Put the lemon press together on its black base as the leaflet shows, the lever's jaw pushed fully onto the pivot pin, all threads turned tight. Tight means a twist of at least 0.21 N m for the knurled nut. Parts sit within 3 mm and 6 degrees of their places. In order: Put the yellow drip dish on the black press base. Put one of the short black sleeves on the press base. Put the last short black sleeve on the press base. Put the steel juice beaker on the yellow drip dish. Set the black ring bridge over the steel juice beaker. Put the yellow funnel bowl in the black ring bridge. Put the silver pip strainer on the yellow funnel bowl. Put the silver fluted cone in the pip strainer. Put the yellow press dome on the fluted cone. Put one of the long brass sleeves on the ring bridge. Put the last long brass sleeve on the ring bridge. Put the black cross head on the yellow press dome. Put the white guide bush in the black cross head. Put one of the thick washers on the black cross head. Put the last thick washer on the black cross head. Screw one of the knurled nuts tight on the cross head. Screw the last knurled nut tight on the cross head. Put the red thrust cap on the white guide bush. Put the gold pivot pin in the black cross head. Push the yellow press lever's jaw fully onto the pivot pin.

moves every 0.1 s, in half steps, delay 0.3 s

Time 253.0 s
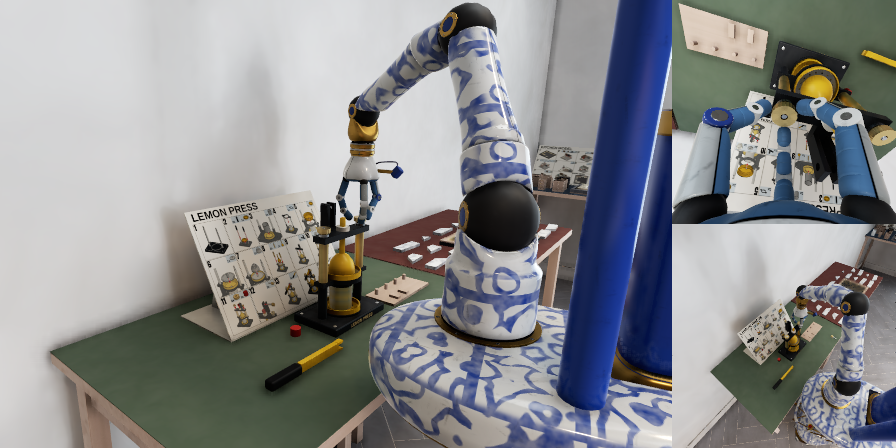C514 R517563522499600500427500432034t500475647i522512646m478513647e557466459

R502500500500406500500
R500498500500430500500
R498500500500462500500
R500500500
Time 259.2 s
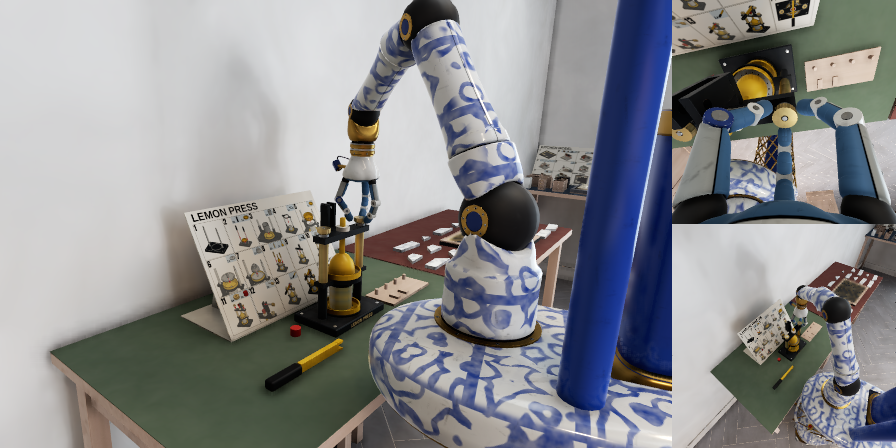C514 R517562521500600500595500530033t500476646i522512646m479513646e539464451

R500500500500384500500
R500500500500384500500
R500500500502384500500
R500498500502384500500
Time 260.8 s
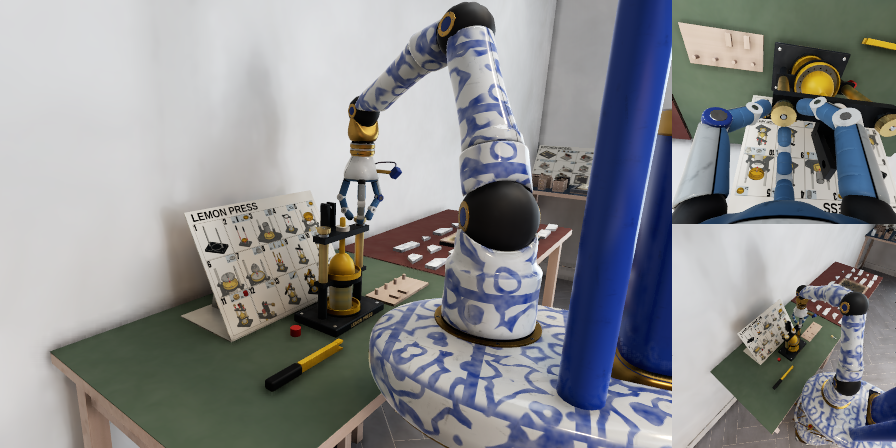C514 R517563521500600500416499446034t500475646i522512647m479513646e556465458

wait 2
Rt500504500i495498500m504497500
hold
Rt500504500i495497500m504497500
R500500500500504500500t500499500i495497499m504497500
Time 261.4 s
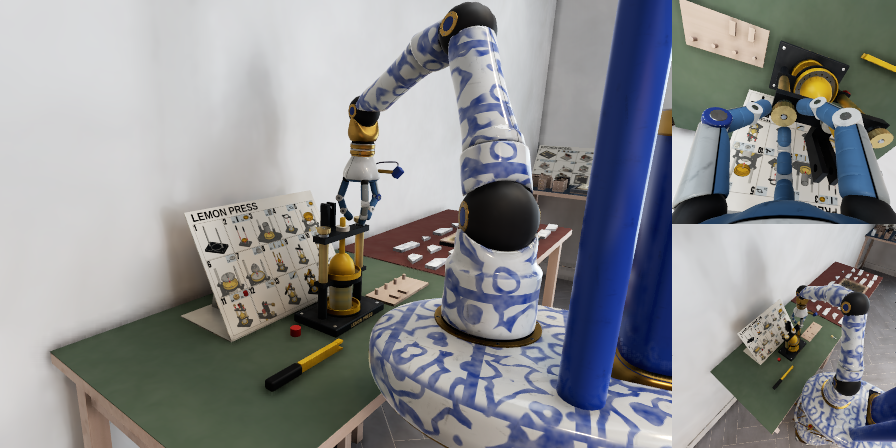C514 R517563521499600500422500437034t500475646i522512647m479513646e557465458

R500500500500512500500i499500499m504497500
R500500500500524500500t500505498i493496497m505497497
R500500500498548500500t500514495i483491491m515491491
R500500500498572500500t500516493i479489488m519489488
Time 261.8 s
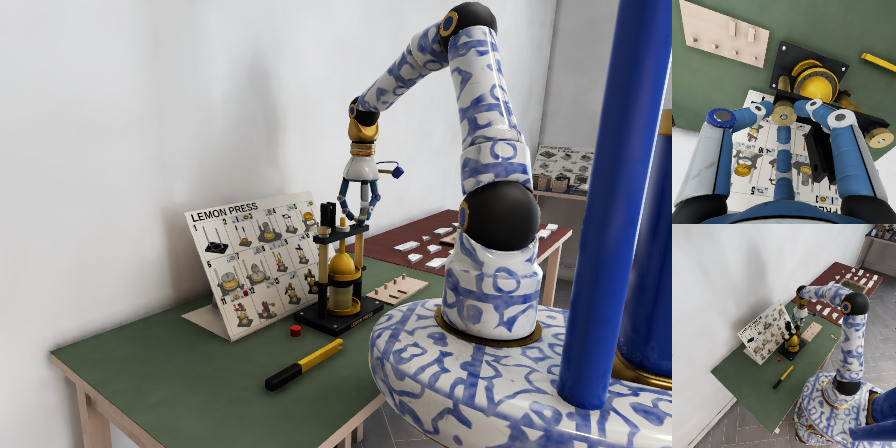C514 R517563521499600500421500438026t500478647i518510647m482510647e557465458

R500498500500588500500
R500498498500596500500t500516493i477487487m520488488
R500498498500598500500t500518492i475486485m523487486e489498494
R500498500500598500500t500520490i474485482m526486483
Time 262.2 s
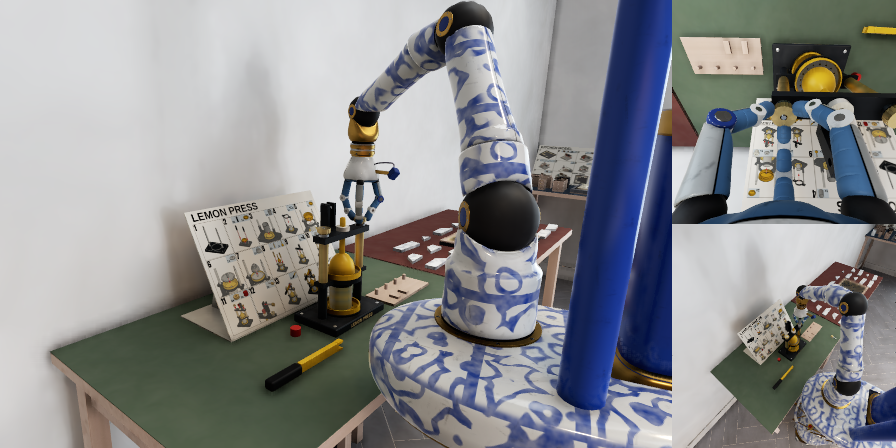C514 R517563522500600499405500469023t500480646i517510647m484509646e555465458

R500498500500600500500
R498498500500600500500m526487483
R498498498500598502500
R498498498500598502500
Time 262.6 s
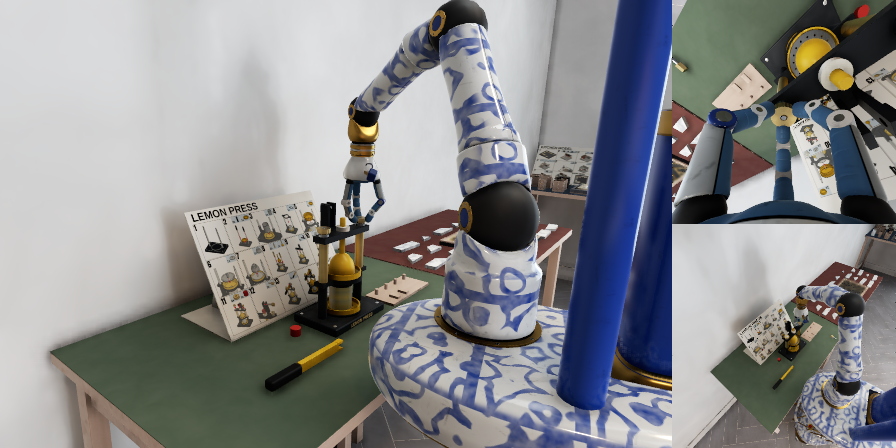C514 R517563522500600500408500540022t500480646i516510646m484508646e551465456

R498498500500600500500
R498498500500600500500
R498498500500600500500
R498498500500598502500m526488484
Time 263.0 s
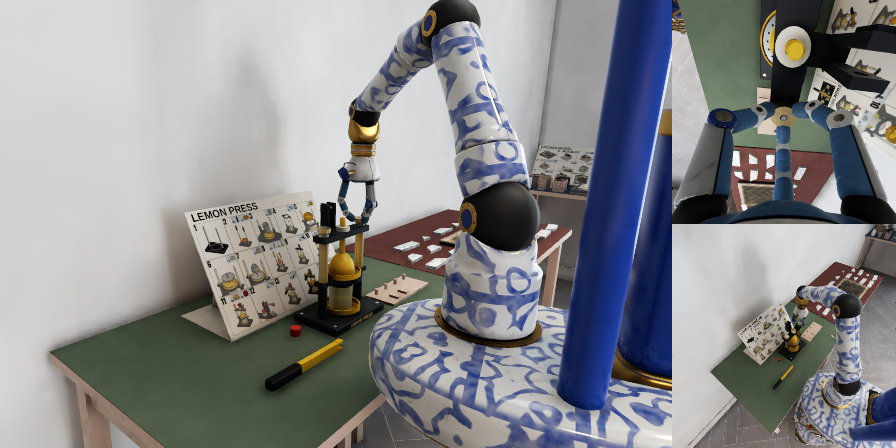C514 R517563521500600500460500592022t500480646i516510646m484508646e548464454

R496498499500596502500
R496498499500592500500
R498498502500580500500
R498498500500568500500i472489483m524483484
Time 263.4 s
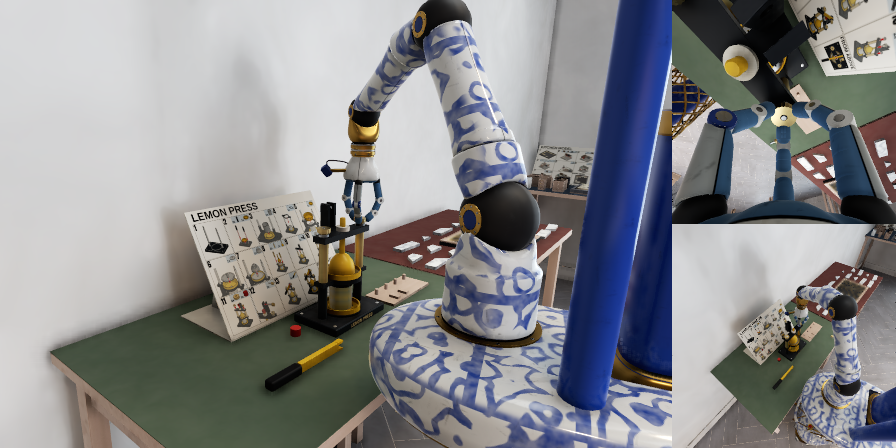C514 R518563521500600500534500594022t500480646i516510646m484509646e544464453

R498496500500556500500i471492483m522480483
R498496500500546500500i469494483m520478484
R500498500500534500500i469495483m519476484
R500498500500526500500e504498501
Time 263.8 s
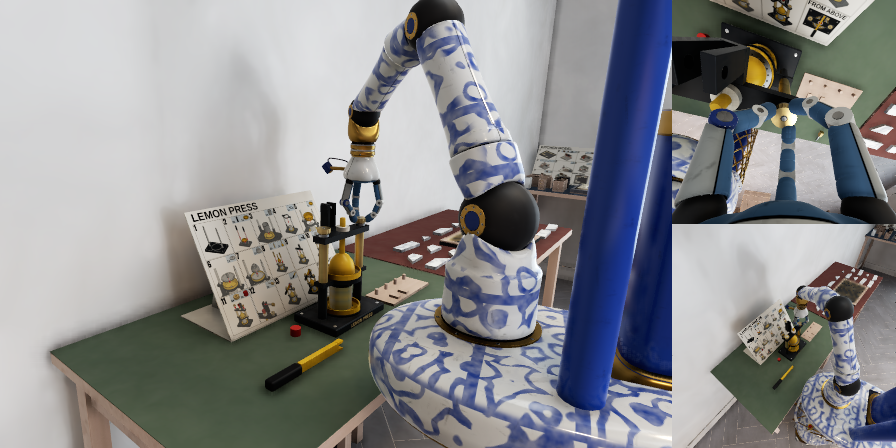C514 R517563521500600500582500558021t500482645i519504646m488515646e541464452

Ri468497483m518475484
hold
R500496500500502500500i467499483m517474485
hold
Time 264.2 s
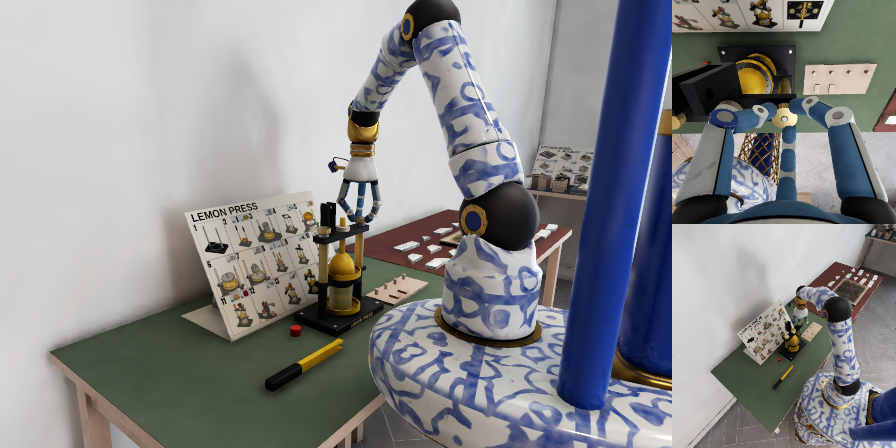C514 R517563521500600500594500533021t500482645i518504646m488515646e540464452

R500498500500504500500i467500483m517473484
R500498498500512500500
R500498498500524500500
R500498498500536500500i467501483m517472483
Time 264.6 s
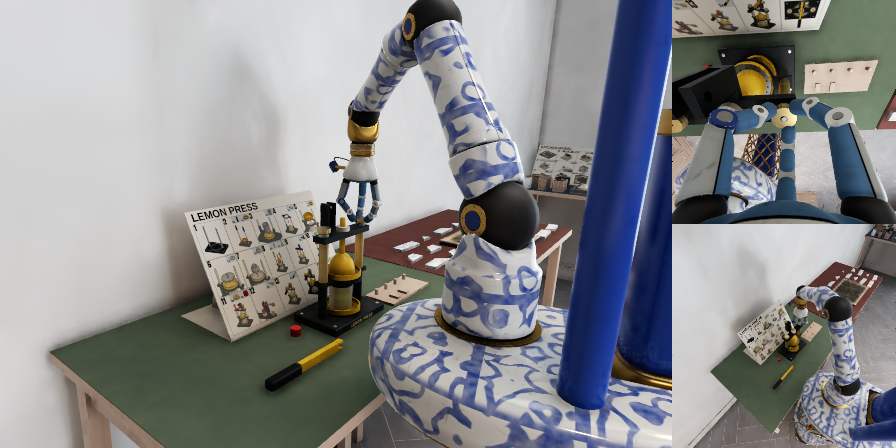C514 R517563522500600499595500532021t500482645i518505646m487514646e540464452

R500498498500546500500
R500498498500542502500i466502483m517471483
R500498498500532502500
R498498498500518500500t501517491i467503483m516470483
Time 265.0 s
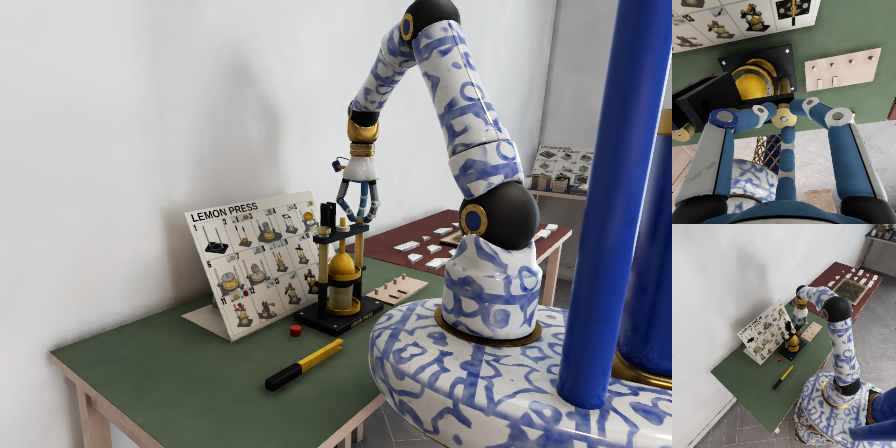C514 R517563522500600499599500517021t500482645i518505646m486514646e539464451

R498498498
Rt501518491m515468482
hold
Rt501514494i474500488m514475487
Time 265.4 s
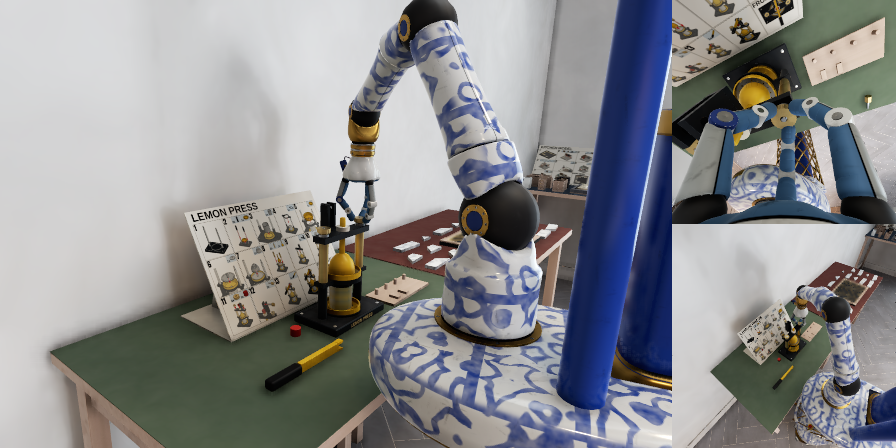C514 R517563522500600499600500495021t500482645i517505646m486515646e538465451

R499496496t500505498i491499497m506493497
R499492496t500499500i500501500m500501500
R498476498t500499500i500502500m498500500
R497454495502500500500t500498500i500502500m497499500
R488430484500490500500t500497500i501502500m497500500
R474420470500476500500t500493500i506506500m492501500
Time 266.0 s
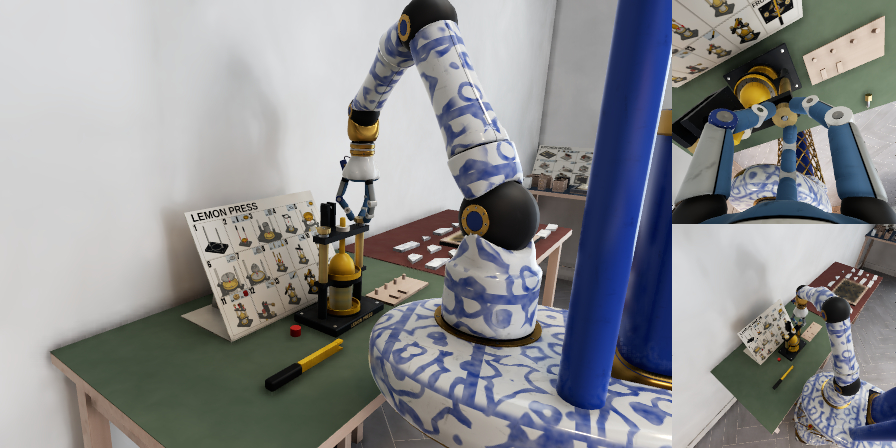C514 R517562521500600499600500494025t500481646i520505647m486517647e538464451

R450440444500456500500t500494501i505507500m493499500
R429468420500438498500m494498500
R420490413500430498500i501503500
R418502411498428500500t500499500
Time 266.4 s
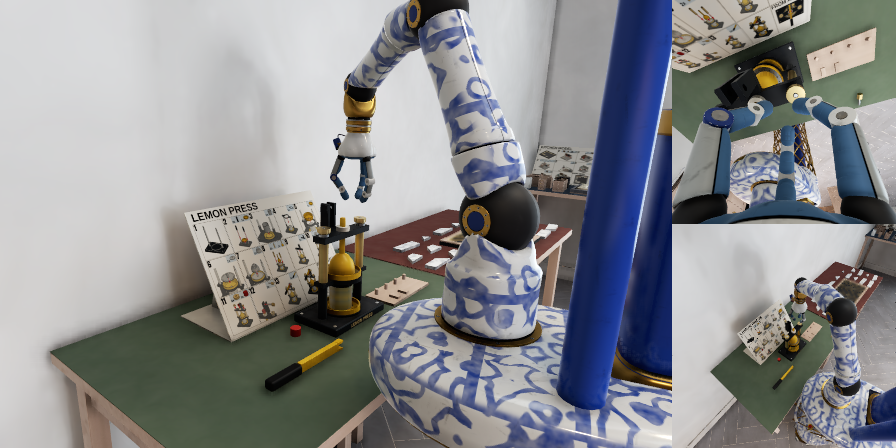C514 R513547517499600500600501507033t500476646i522509646m480516646e540461445

R418508411498428500500i500501500
R422516413500430500500
R431544425500440500500
R446576441498452500500
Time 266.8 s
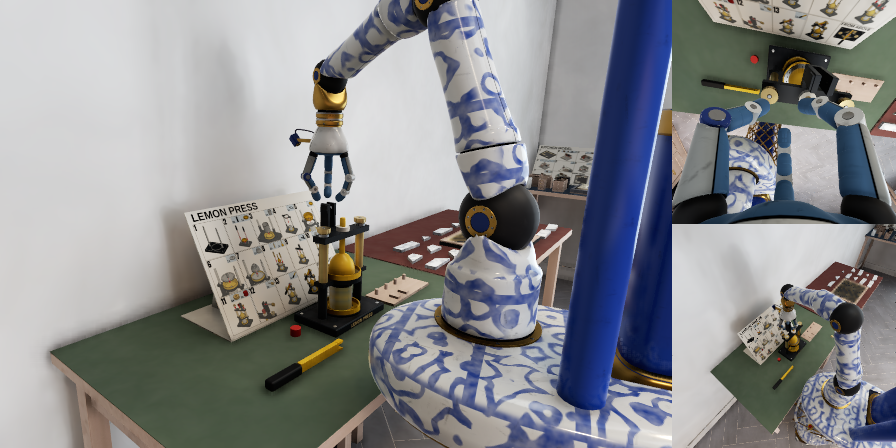C514 R495545498500600500582500557038t500473647i524513647m476514647e541457435

R467600467498470500500
R486614486500488502500
R497620495
R500620500500500502500e459536546
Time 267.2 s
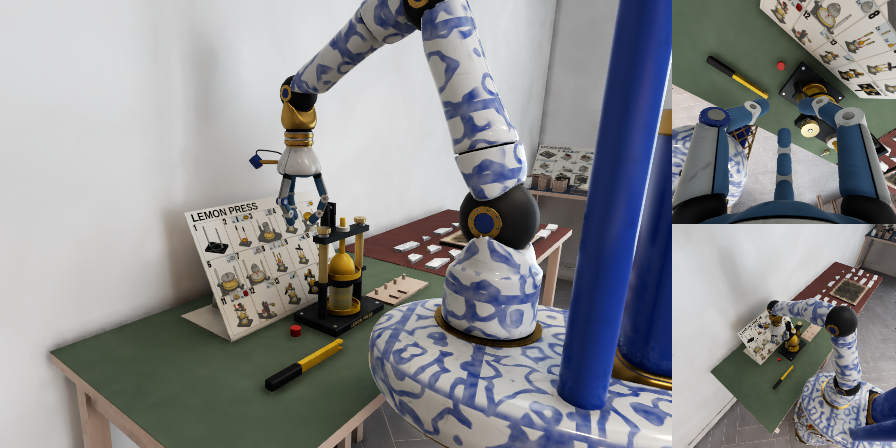C514 R482558483501600500552499585039t500473646i524514647m476514647e537458433

R502620502
R502620502
R502612502
R502600502
